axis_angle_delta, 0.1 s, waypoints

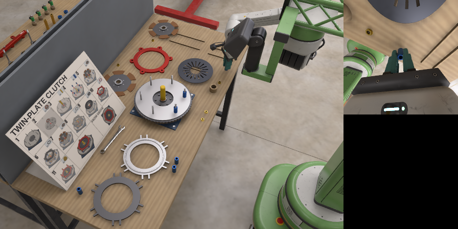R 617 -271 42, 0 0 -100, 65 -76 0, 17. Base. Camera 350 1010 1250, 26 -56 -79, -91 -42 0

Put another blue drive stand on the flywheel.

position: 3.5 4.2 3.5; rotation: 0.53 0.83 0.13 0.1; gripper: 0.0
base: -0.1 0.0 0.0
